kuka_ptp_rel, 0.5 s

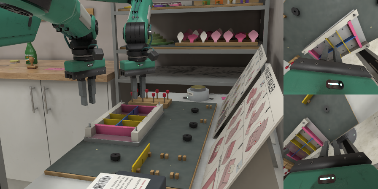R joints 82 17 -109 121 -108 77 -44, 369 -3 987, 0 -1 -100, -48 -88 0, 17. L joints 84 45 -113 118 72 -68 31, 459 191 957, 0 0 -100, -73 -69 0, 17. Torso joints 789. Base. Camera 800 -799 1231, -31 92 -25, 95 31 -4

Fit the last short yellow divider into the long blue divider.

R: PTP_REL {A1 3.56, A2 4.49, A3 -2.74, A4 5.65, A5 0.01, A6 -2.35, A7 -24.27}
L: PTP_REL {A1 -1.83, A2 -18.52, A3 1.82, A4 -13.85, A5 3.63, A6 0.13, A7 -16.46}
